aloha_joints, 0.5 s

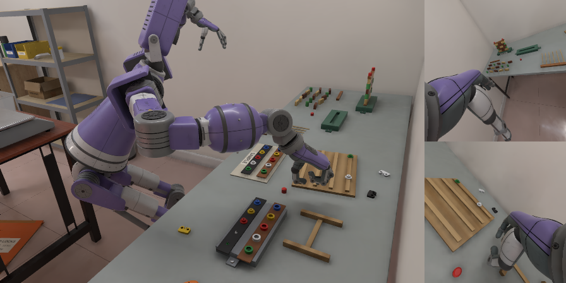R joints 142 86 -108 95 75 -55 28, 534 -502 50, -1 0 -100, 97 -25 -1, 12, tips 18 28 106, 17 66 107, 6 43 74, -10 40 66. L joints 52 101 31 118 104 -94 33, 391 349 309, 0 0 -100, -100 0 0, 96, tips 15 12 123, 21 -106 124, 4 -106 125, -13 -107 122. Torso joints 264. Camera 202 -1178 541, 9 90 -43, 99 -13 -6
[0.916, 1.759, 0.542, 2.055, 1.807, -1.640, 0.575, 1.00, 0.015, 0.012, 0.123, 0.021, -0.106, 0.124, 0.004, -0.106, 0.125, -0.013, -0.107, 0.122, 2.482, 1.510, -1.882, 1.652, 1.305, -0.953, 0.485, 0.12, 0.018, 0.028, 0.106, 0.017, 0.066, 0.107, 0.006, 0.043, 0.074, -0.010, 0.040, 0.066, 0.264]

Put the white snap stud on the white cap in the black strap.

[0.916, 1.756, 0.540, 2.058, 1.804, -1.640, 0.576, 1.00, 0.015, 0.012, 0.123, 0.021, -0.106, 0.124, 0.004, -0.106, 0.125, -0.013, -0.107, 0.122, 2.426, 1.137, -1.932, 1.312, 1.390, -0.861, 0.534, 0.12, 0.018, 0.028, 0.106, 0.017, 0.066, 0.107, 0.006, 0.044, 0.074, -0.010, 0.040, 0.066, 0.265]
